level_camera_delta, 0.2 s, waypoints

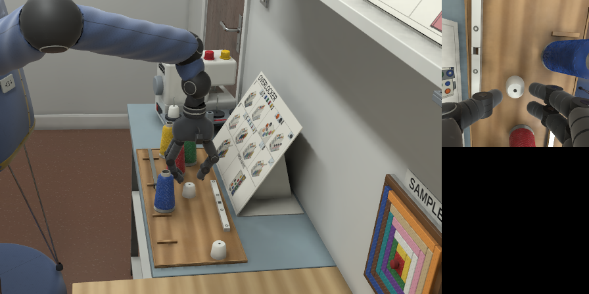R -22 829 1492, -1 100 0, -98 -1 -19, 37, tips 0 -30 176, 15 29 178, -15 29 178. Base. Camera 905, 3 45 89, 100 -8 0

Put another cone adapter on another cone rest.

R501510499500500500501t500500500i500500500m500500500 B500500500
